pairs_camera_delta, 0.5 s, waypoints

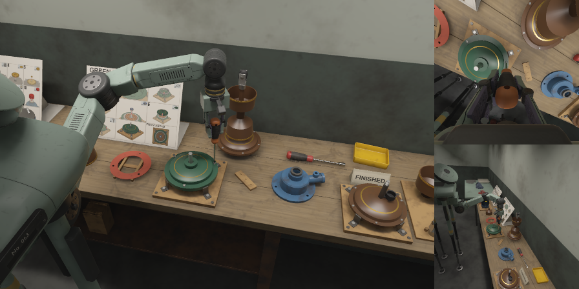R -8 -52 1152, -1 76 65, 96 -18 21, 31. Base. Camera 934, 1 -76 -65

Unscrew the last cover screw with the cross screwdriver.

position x=+0 y=+0 z=+3 rotation rx=+0.4 ry=-50.0 rz=-42.5 grip=-9 | base forward=+0 left=+0 turn_left=+0.0
